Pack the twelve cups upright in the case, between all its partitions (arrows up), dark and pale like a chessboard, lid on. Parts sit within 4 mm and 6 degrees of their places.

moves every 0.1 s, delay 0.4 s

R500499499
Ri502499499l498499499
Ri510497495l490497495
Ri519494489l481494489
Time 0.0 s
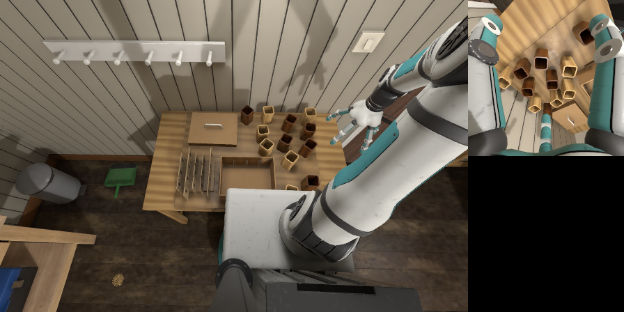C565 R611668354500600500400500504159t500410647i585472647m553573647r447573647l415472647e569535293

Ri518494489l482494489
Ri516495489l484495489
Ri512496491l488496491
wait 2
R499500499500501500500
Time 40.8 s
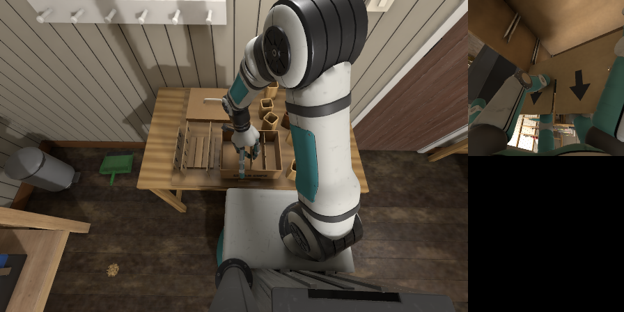C565 R517689337526591468597475506001t500496644i611464630m506508648r494509648l396467636e525544310

R500510499499500499500
R501508499
R501504499
hold
hold
hold
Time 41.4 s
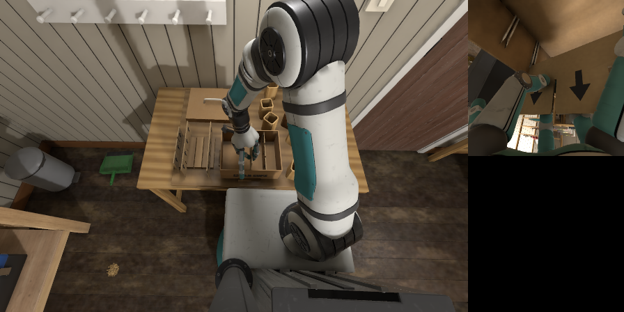C565 R517692337526591467596474506001t500496644i611464630m506508648r494509648l396467636e523546312

R501507499
R501515499
R501519499501500501500
R501519499
R501519499
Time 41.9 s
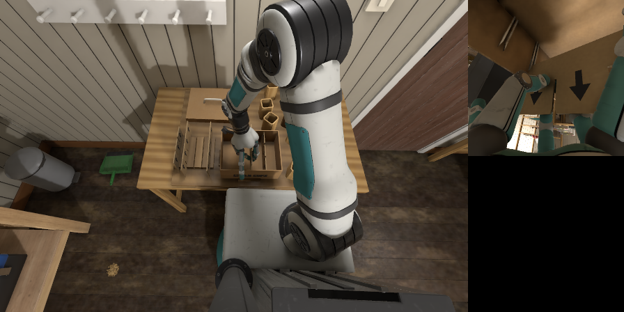C565 R517693337526591467596474506001t500496644i611464630m506508648r494509648l396467636e523547313

R501518499
R501515499
R501511499
R501508499
R501506499
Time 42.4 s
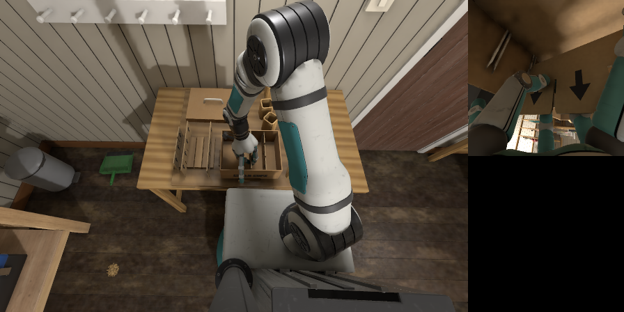C565 R517704337526591467597475506001t500496644i611464630m506508648r494509648l396467636e520553319

hold
hold
hold
Rt500507495m496494496r504494496l496499497
Rt500499500m500499500r500499500l501500500
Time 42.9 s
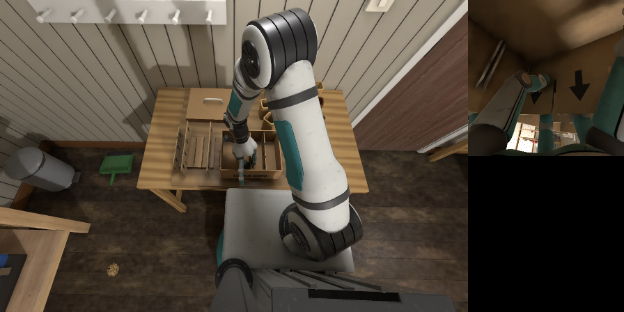C565 R517710337526591468597475506001t500496644i611464630m506508648r494509648l396467636e518558323

R500498499m501500500r499500500l501500500
R500497499m501501500r499501500
R501494499t500500499
R501491499t500499499m500501499r500501499
R501486499t500495500m502504499r497504499l499500500
R501483499t500492501i501500500m502504498r497504498l495498497
R501481499t500493502m502502499r498502499l494498496
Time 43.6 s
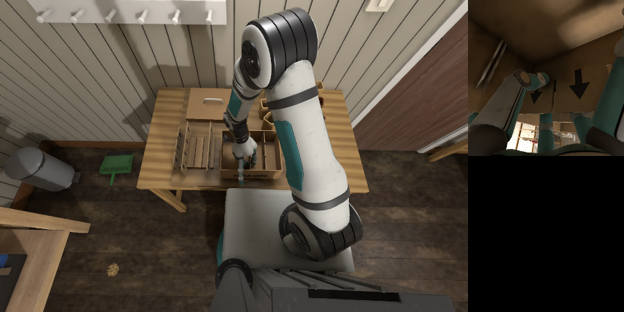C565 R517709337526591468597475506005t500493645i611464630m507510649r493510649l396467636e518558322

R501480499t500497502i501499500r500500499l494498495
R501481499t500499501m500499500r501499500
R501482499l497499497
R501477499
R500469499
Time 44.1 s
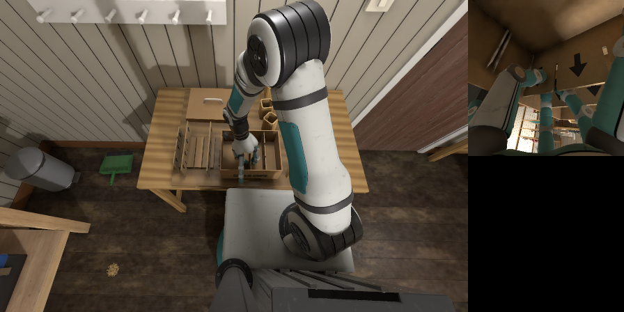C565 R517702337526591468597475506015t500486645i612464629m509513647r490513647l392465633e520552318

R498460500
R492458500501500501500
R476474501503500503500
R460494502504500504500
R453505503505501504500
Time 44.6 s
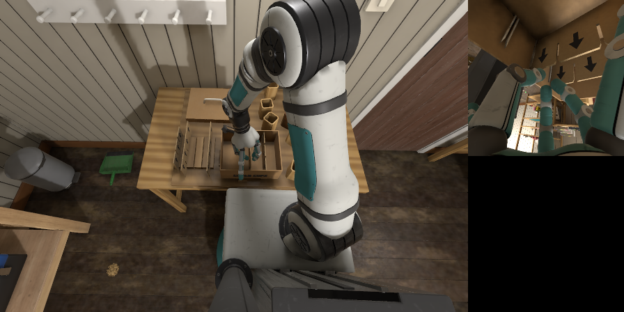C565 R517689337525591468597475506015t500485646i613463629m509512647r491513647l388464629e525544310

R452509503506501504500
R453509503506501505500
R453509503506501505500
R454508503506501505500
R453508503506501506500
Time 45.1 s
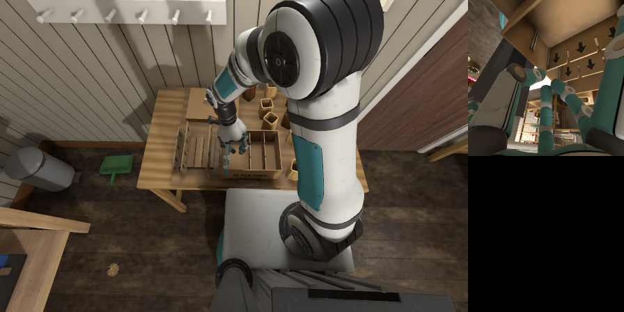C565 R501679338521594474598479504015t500485646i613463629m509512647r491512647l388464629e522540301

R453509503506500506500
R453509503506500505500
R453508503506501505500
R453508503506501505500
R456508502506501505500
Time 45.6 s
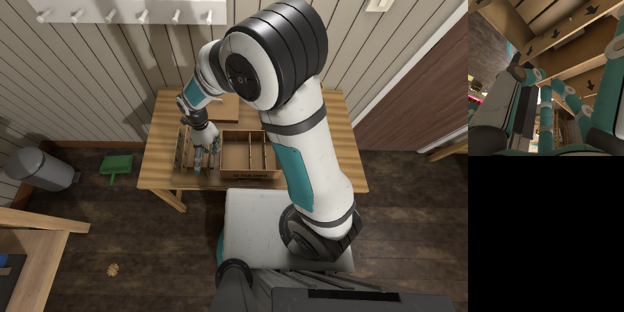C565 R474684341512598484599488501015t500485646i613463629m509512647r491512647l388464629e511545302

R460507502506500505500
R469505502504500504500
R480503501503500503500
R491501500
hold
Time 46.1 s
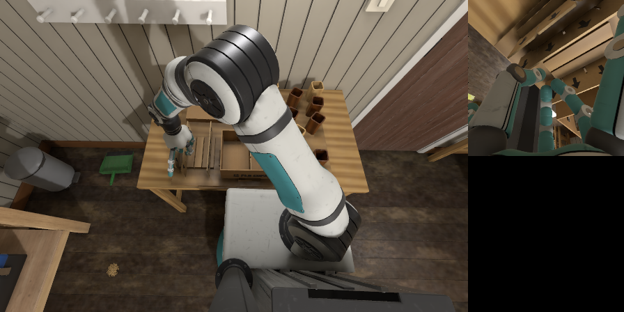C565 R447690343504600495600496499015t500485646i613463629m509512647r491512647l388464629e499553302

R501499499
hold
R501500499
R501505499
R501511499
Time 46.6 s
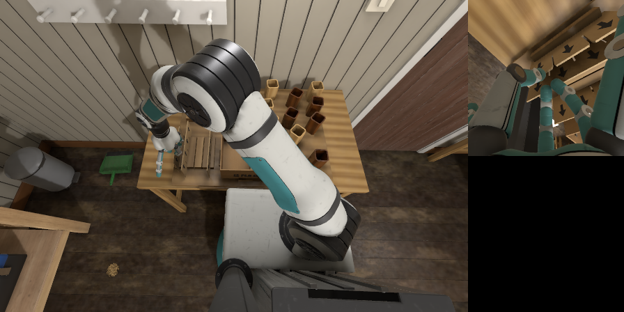C565 R437692344500600500600500499015t500485646i613463629m509512647r491512647l388464629e495556301

R501512500500501501500
R501510500
R501509499500500500500
R501508499
R501504499
hold
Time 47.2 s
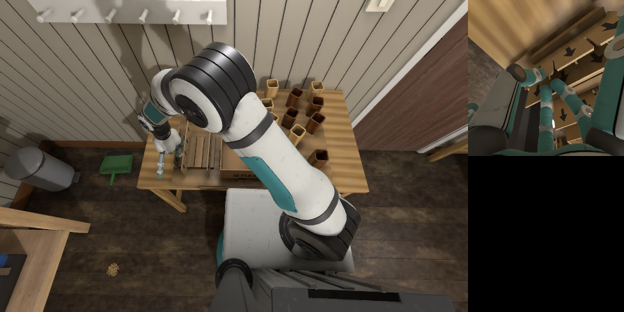C565 R436696344500600500600500498015t500485646i613463629m509512647r491512647l388464629e494559303

hold
Rt500503501m497497500r502497500
Rt500504501m496495500r503496500
Rt500505500r503496500
Rt500506499m496494499r503495499
Rt500506499m495494501r504495500
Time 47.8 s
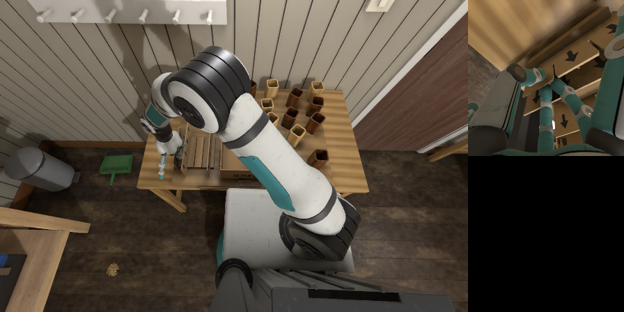C565 R437700344500600500600500498015t500485646i613463629m509512647r491512647l388464629e492561304

Rt500502500r505494502
Rt500504498m496495496r505495499
Rt500512492i498501502m491489489r508490490l501500502
Rt500520486i495502505m487484484r512485484l504501503
Rt500521485i493503506m486483484r513484483l506502505
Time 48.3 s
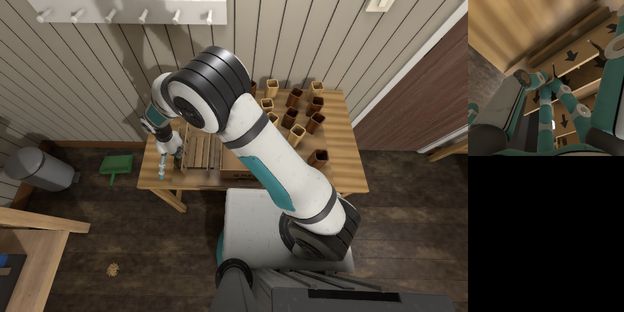C565 R437700344500600500600500498004t500491647i613463629m506507649r493508648l388464629e492561304

R501494499i493502506m486481486l506502505
R501485499i494502505l506502505
R500472499t500519487i494502505r513483486l506502505
R500460499m486480485l506502504
R504453499l506502504
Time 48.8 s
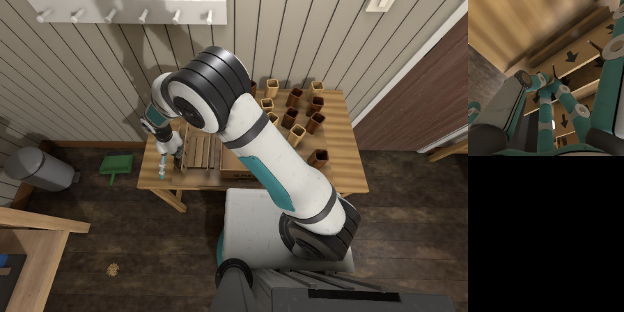C565 R437700344500600500600500498000t500494646i608465633m505507648r494507648l391465632e492561304

R510450498r514484486l506502504
R521454497500500499500l507502504
R535464495500500498500m486480484l507502504
R547478494500500498500l507502504
R552491494500500498500
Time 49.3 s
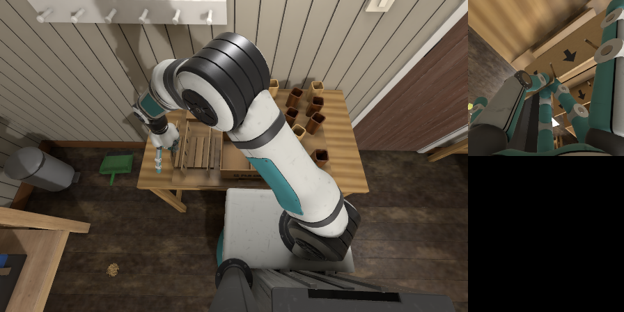C565 R437683344499600500600501498000t500494645i601467639m505507649r493507648l400467639e499552299

R554499493500500497500
R555502493499500497500r513485487l502501501
R555503493500500497500
R555503493500500497500
R553502493
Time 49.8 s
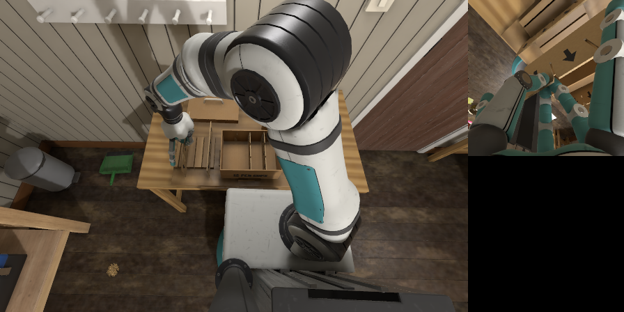C565 R457667342501600500600499498000t500494645i600467640m505507649r494507648l409470644e515538291

R551502493500500498500
R544502494500500497500
R532501496
R519500498m485479483r513486488
hold
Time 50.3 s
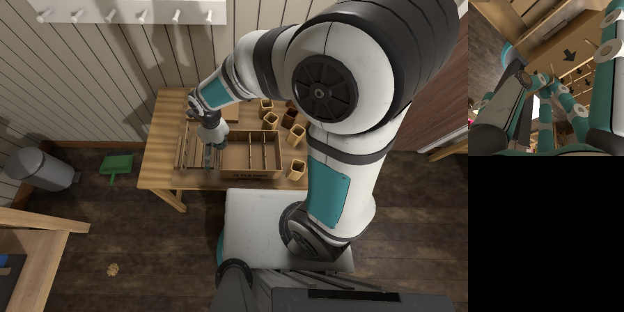C565 R487669338506600500600494498000t500494645i600467640m505507649r493507648l411471645e529532285

R502500499
hold
R501499499
R501500499501500499500
R501504499502499498500t499519486
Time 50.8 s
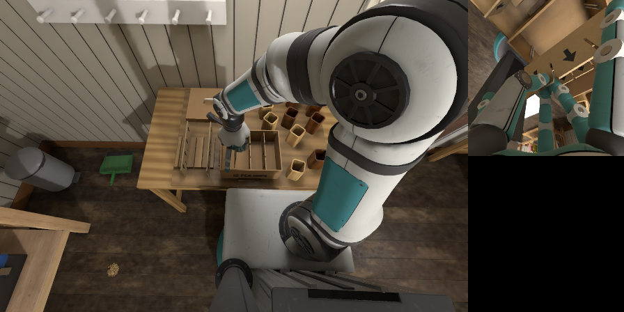C565 R502670337508600500600492498000t500494645i600467640m505507649r493507648l411471645e534530282

R500507499503499497500
R500507500504500497500
R500507500504500497500
R501509499503500497500
R501511499t499519487m485478482r513486489
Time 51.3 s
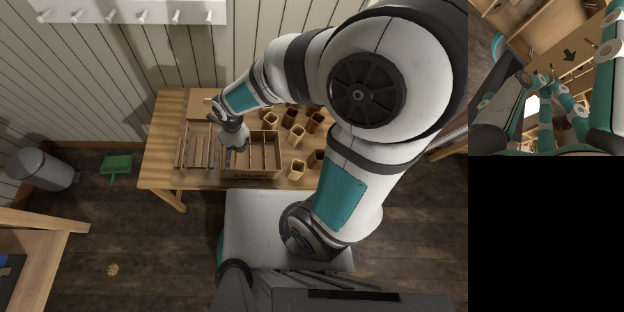C565 R502671337510600501600490499000t500494645i600467640m505507649r493507648l411471645e534530282

R501512499
R502509499
R501504500
Rt499519486
R501499499t499519486m484478481r513487488
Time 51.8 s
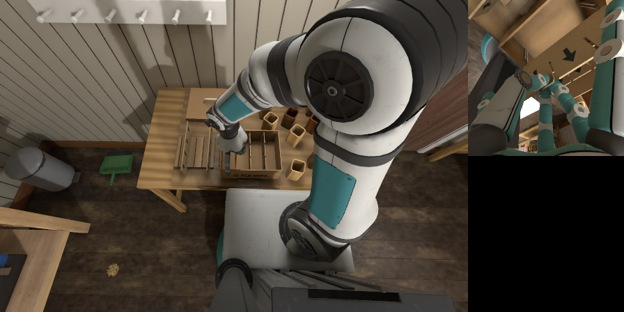C565 R502676337515599507599485498000t500494645i600467640m505507649r493507648l411471645e530532286

Rt499519486
R501499499500500499500t499519486
R501500500500500498500t499519487
R501501500499500497500t499519487r513487489
R501503499499501497500t498519487
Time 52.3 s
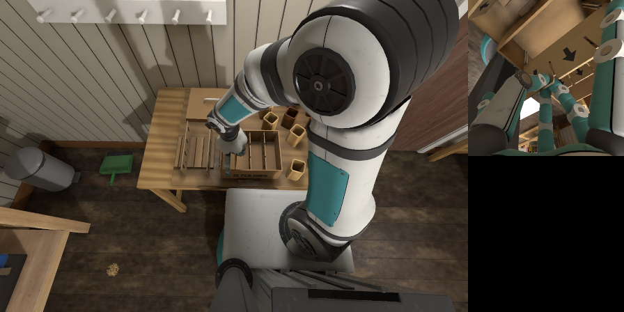C565 R502679337515599507599485498000t500494645i600467640m505507649r494507648l411471645e528533287

R501506499t498519487
R501510499500500499500t498519487m484477481
R501509499t498519487
Rt498519487
Rt498519486
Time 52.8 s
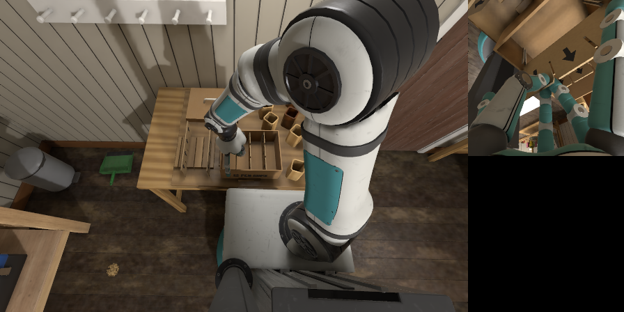C565 R502680337519598505598481497000t500495645i600467640m505507649r493508648l411471645e526534289

R501499499t498519486
Rt498519486m483477480
R500506500t498519487r513487489
R500518500t498519486
R500527500t498519486m484477480
R500532500t498519486
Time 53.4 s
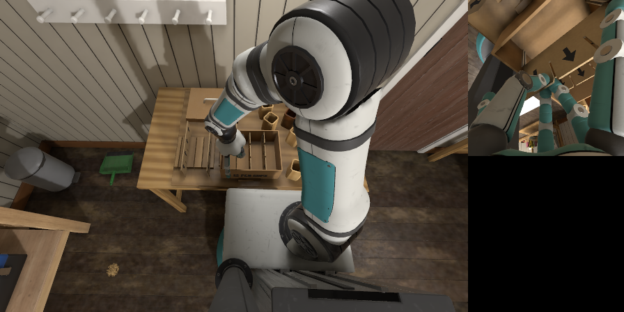C565 R502683337520598505598480498000t500495645i600467640m505507649r494508648l411471645e524535292

R500529499501501500500t498519487
R501521499t498519487r513488490
R501512499500500500500t498519487
Rt498519487m483477480
Rt498519487
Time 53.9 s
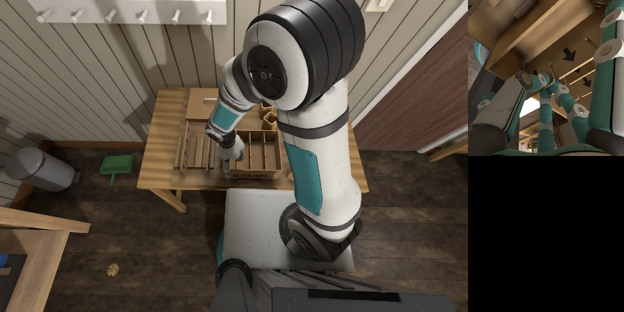C565 R502694337520598505598480498000t500495645i600467640m505507649r493508648l411471645e517541300

Rt498519486
Rt498518487m485477481r514482485
Rt499509494m492488492r507490493
Rt500500501m499500500r500501500
R501498499t500500499m500501499
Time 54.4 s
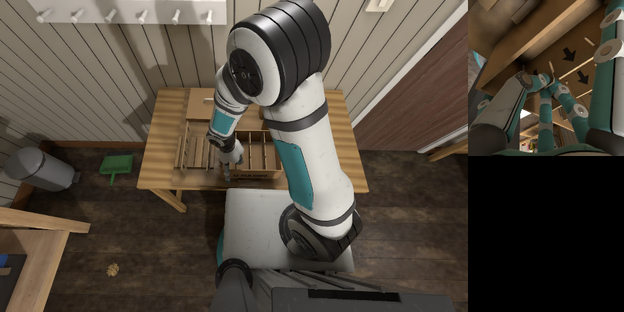C565 R502701337521598505598480497000t500495645i600467640m505507649r493508648l411471645e514545304

R501498499t500500499m500501499r500501500
R501495499t500499499m500500498r500500499
R501488499m500500499
R500479500t500495500i501500499m502503499r498503499l498499499
R500469500t500492501i506498495m503504499l488496493
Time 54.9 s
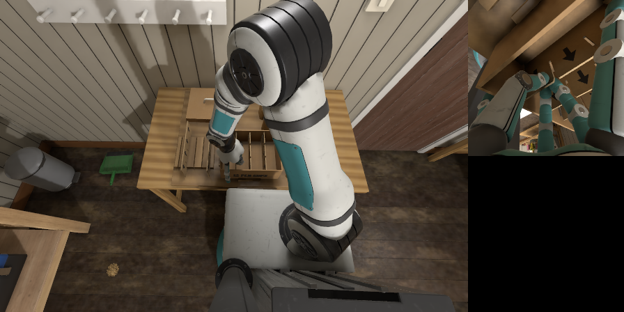C565 R502700337521598505598480497005t500493646i600467640m506509650r492510649l411471645e514545304

R492469507498500502500i507498495m502503499r499503499l487496492
R478478520493500505500t500497501i509497493r500501499l485495490
R467489530490501507500i508497493m501500499l488496492
R463498534488501508500l491497493
R463502534488501508500l494498495
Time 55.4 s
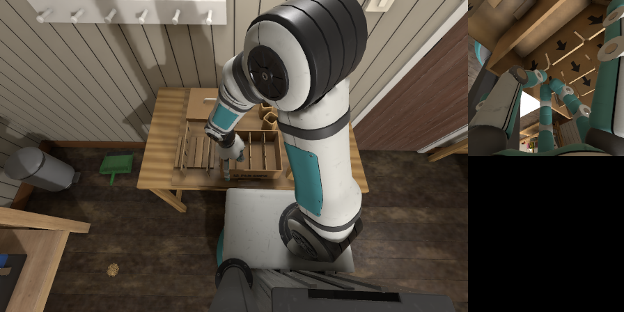C565 R501690337520598505598480497013t500487646i603467638m508512648r491512648l405469642e519540298

R464503533489501508500i503499497l496499496
R470502527491500508500
R479501519494500506500
R488500511497500504500
hold
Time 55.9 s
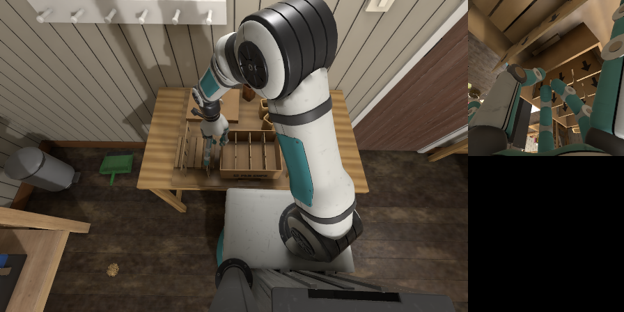C565 R481686354507599485600493498015t500485647i610464631m509512646r491512647l389464631e516546307

hold
R501499499500501500500
hold
hold
hold
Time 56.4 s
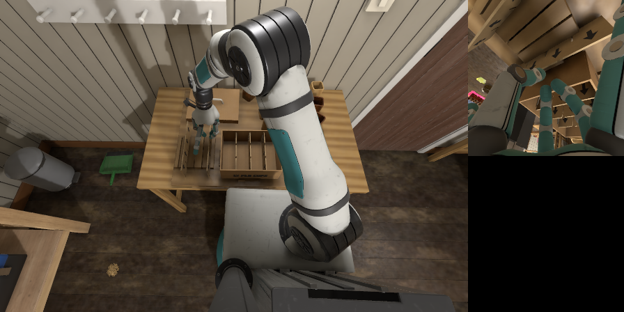C565 R473687361500597476600500499015t500485647i611464631m509512646r491512647l387464629e513554315

hold
R501506499
R501514499
R501517499
R501516498
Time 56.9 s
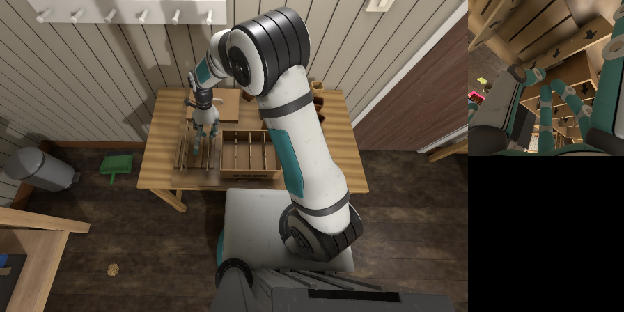C565 R473687361499597476600500498015t500485647i611464631m509512646r491512647l387464629e513554316

R502514498
R501511499
R501509499
R501508499
R501505499
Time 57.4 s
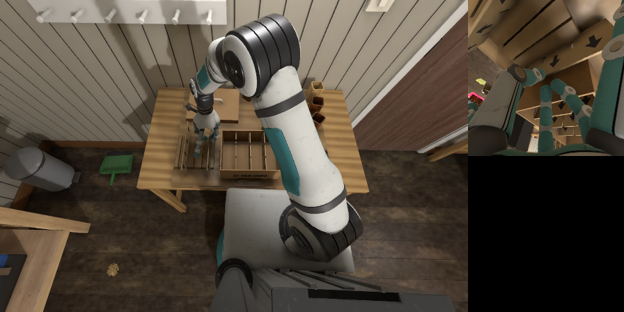C565 R473695361500597476600500498015t500485647i611464631m509512646r491512647l387464629e511558318

hold
hold
hold
Rt500504500m498498500r502497500
Rt500505500m497496500r503496500
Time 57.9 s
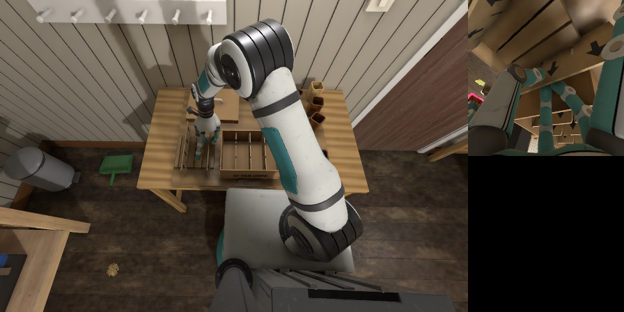C565 R473700361499597476600500498015t500485647i611464631m509512646r491512647l387464629e510561321

Rt500505500r503496500
Rt500505500m497496500r504495500
Rt500505500i502500498m496496500r504495501
Rm496495501r505494502
Rt500502499m495495501r503497498
Rt500510494i501500499m494493494r507491492l502500502
Rt500518488i498500501m489487487r511485486l504501503
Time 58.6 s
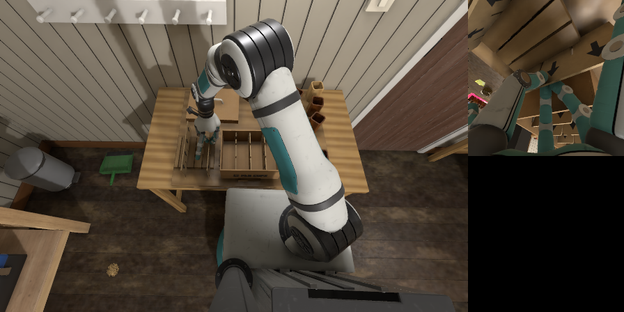C565 R473700361499597476600500498005t500491647i611464631m507509647r493508648l387464629e510561321

Rt500523483i495501504m487483482r514482483l506502505
R501494499t500521485i494502505m487484485l506502505
R501485499i496501503r513482485l506502505
R501474499t500519486i497501502l506502505
R501463499l506502504
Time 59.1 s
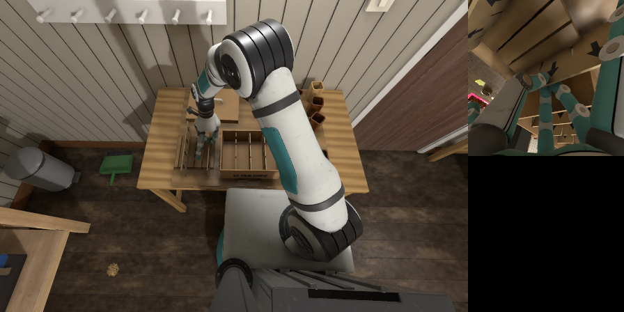C565 R473700361500597476600500498001t500494647i607465634m506507648r494507648l390464631e510561320

R502455499500498500500l506502504
R503449499501496500500l506502504
R506449498501493500500i502499498l507502504
R511453497502489500500l507502504
R514464498502485501500l507502504
